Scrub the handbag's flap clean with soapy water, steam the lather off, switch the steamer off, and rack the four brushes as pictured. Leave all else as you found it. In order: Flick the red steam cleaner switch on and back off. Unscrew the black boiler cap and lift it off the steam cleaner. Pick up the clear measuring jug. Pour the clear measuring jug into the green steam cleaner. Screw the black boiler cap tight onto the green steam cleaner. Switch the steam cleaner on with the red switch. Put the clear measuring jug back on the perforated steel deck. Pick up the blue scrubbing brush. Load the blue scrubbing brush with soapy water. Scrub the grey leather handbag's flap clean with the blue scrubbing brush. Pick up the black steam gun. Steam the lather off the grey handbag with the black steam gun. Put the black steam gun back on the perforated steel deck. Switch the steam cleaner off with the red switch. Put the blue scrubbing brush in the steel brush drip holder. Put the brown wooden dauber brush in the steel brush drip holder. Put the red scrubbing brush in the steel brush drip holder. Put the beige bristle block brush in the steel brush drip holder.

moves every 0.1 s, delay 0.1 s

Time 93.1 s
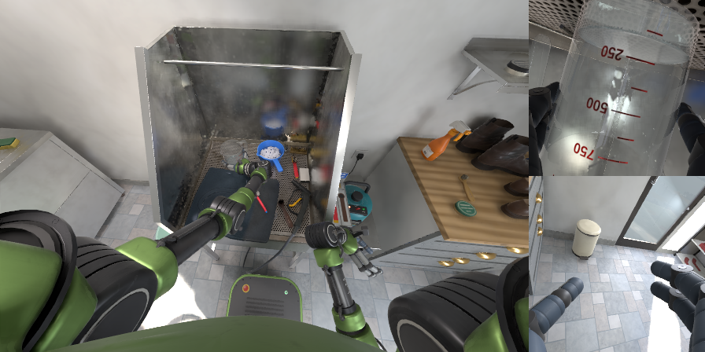C555 R594665279578540451472453416068t500457646i512542647m488542646e567653210 L461688418450524583418517445113t500567647i512440649m488433648e473636308 E505555

Lt500501500i500500501m500500501
Lt500502500i500499500m500499500
Lt500502500i500498500m500498500
Li500498500
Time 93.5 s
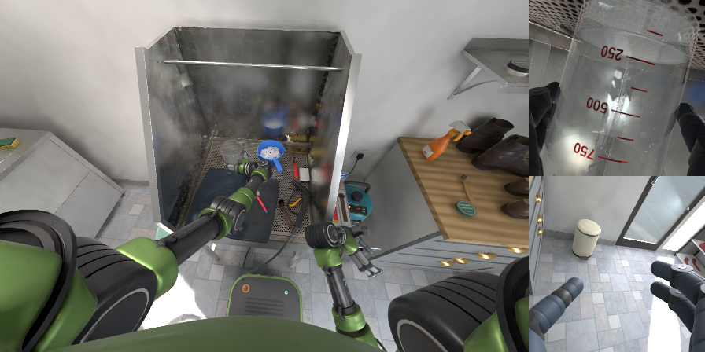C555 R594665279578540451472453416068t500457646i512542647m488542646e567653210 L461688418450524583418517445118t500570647i512438649m488431648e473636308 E505555

Li500498500
Lt500499501
hold
L503497493
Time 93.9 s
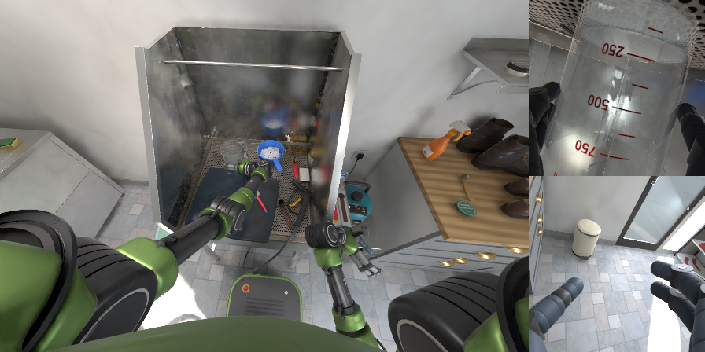C555 R594665279578540451472453416068t500457646i512542647m488542646e567653210 L461688418450524583418517445121t500571647i512436649m488430648e473636308 E505555

L510494482
L516491471
L520490464t500501500i500495500m500499500
L521489465501499498500t500503499i500492499m500498499
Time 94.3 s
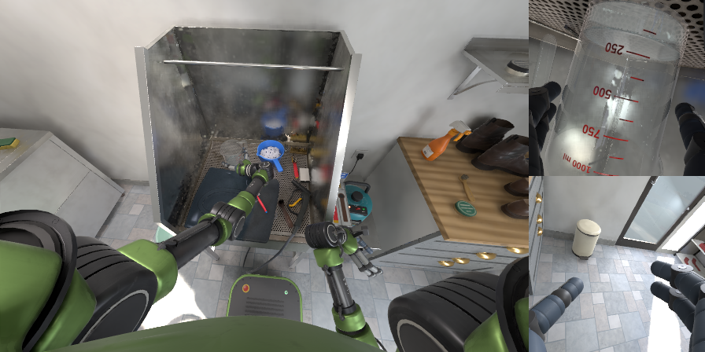C555 R594665279578540451472453416068t500457646i512542647m488542646e567653210 L464686412450525583418517445120t500570648i512436649m488430648e472642299 E505555

L522489469502497494500t500504498i500492498m500497499
L522489480504492487500
L522489493507486479500t500502499i500497499m500498499
L521490504509482472500
